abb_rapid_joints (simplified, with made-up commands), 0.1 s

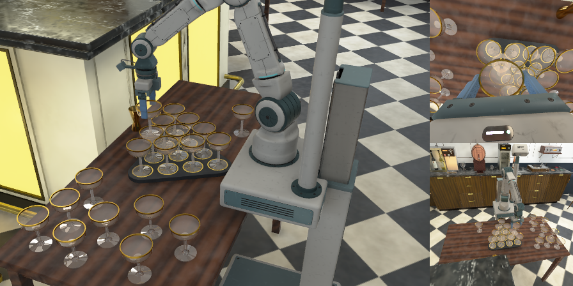R joints 16 18 23 113 -9 49 1, 500 22 260, 1 0 -100, 19 -98 0, 87. Torso joints 595. Base. Camera -194 1251 1015, 29 -79 -54, -94 -35 1
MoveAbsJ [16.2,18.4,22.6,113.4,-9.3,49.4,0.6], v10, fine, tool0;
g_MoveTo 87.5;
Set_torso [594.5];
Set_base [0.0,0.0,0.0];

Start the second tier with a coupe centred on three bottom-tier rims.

MoveAbsJ [16.4,18.1,22.6,114.0,-9.1,49.2,0.4], v40, fine, tool0;
g_MoveTo 82.7;
